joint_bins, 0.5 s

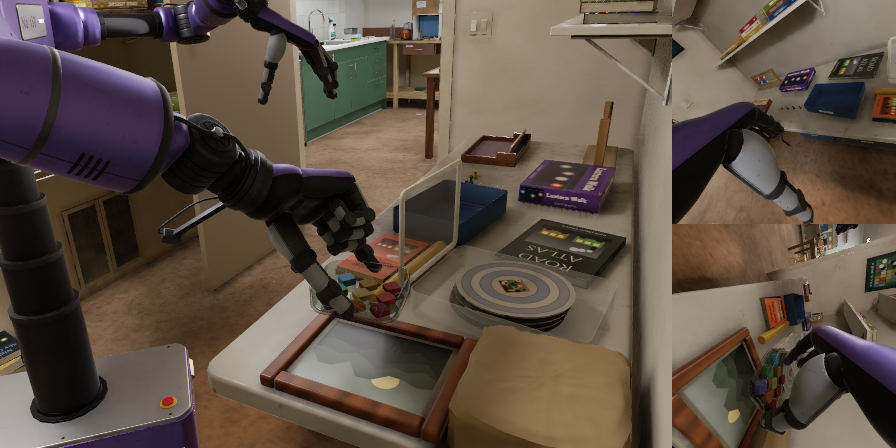R joints 24 99 -47 120 38 -16 -1, 667 -688 151, 51 -39 -76, 61 79 0, 85, tips 26 7 218, 27 157 220, 11 79 110, -17 76 98, -38 74 89. L joints 90 26 -75 108 54 -96 75, 763 76 344, 0 0 -100, -100 0 0, 168, tips 26 19 216, 37 -182 218, 7 -183 219, -22 -184 213, -49 -181 180. Torso joints 454. Camera 417 -1417 575, 26 88 -39, 95 -30 -4

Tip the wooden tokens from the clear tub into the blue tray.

141 126 118 162 86 97 172 106 128 128 128 128 128 128 128 128 128 128 128 128 128 128 128 128 128 128 128 128 128 128 255 128 128 128 128 128 128 128 128 128 128 128 128 128 128 128 128
